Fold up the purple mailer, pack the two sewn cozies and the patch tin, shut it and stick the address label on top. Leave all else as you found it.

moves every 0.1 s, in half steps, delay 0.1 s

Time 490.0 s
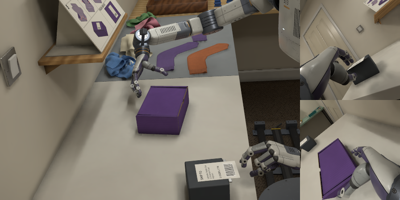C528 R485680620558554439420524445096t515479618i521615619m504615620r487616617l473612597e553648692 L547685482415553501553585499031t515476624i524430626m506430625r490460566l478461560e645618450

L461500500
L466500500
L470500501
L480500501
hold
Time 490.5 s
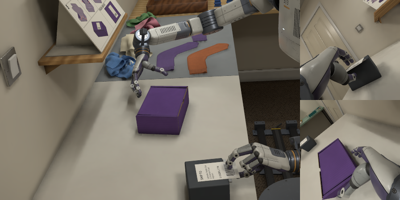C528 R485680620558554439420524445096t515479618i521615619m504615620r487616617l473612597e553648692 L538685482415553501553585499031t515476624i524430626m506430625r490460566l478461560e640621450

hold
hold
Lt500494500i500506500m500504500
hold
Lt500494500i500506500m500504500
Lt500495500i500506500m500504500
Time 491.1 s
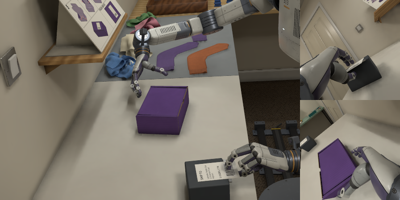C528 R485680620558554439420524445096t515479618i521615619m504615620r487616617l473612597e553648692 L538685482415553501553585499021t515471624i524436626m506434625r490460566l478461560e639622450

Lt500496500i500506500m500504500
Lt500496500i500506500m500504500
Lt500495500i500507500m500505500
Lt500495500i500506500m500504500
Lt500495500i500507499m500505500
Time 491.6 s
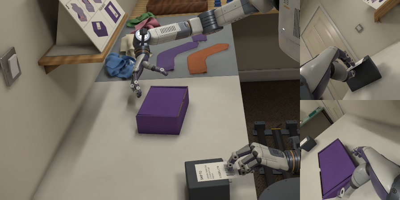C528 R485680620558554439420524445096t515479618i521615619m504615620r487616617l473612597e553648692 L538685482415553501553585499007t515464625i524444626m506441625r490460566l478461560e639622450

Lt500495500i499502499m500505500
Lt500494500m500505500
Lt500499499i499501499m500505500
Lt500496499i499503499m500501500
Lt501490497i499506498m500503498r500500499l501500499
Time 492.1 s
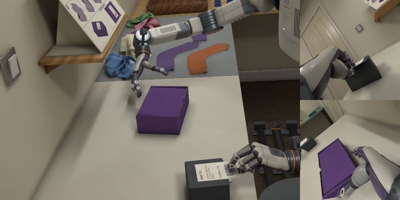C528 R485680620558554439420524445096t515479618i521615619m504615620r487616617l473612597e553648692 L538684482415553501553585499003t515463625i524445626m506445626r490460566l478461560e639622450

L498502499t502483494i498508497m499505496r500500497l501500497
Lt502480492i498510496m499508495
Lt502484494i498511496m499509495r500500497
Lt502486495r500500497l501500497
hold
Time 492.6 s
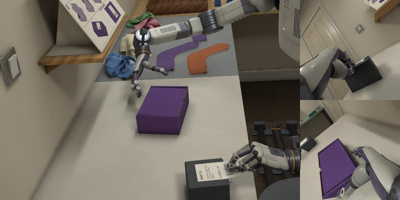C528 R485680620558554439420524445096t515479618i521615619m504615620r487616617l473612597e553648692 L538684482415552501552585499000t515458624i524446626m506445625r490460562l479461557e639622450

Lr500500497
Lr500499497l500500498
Lm500508496l500500498
hold
Lr500499498l500499498
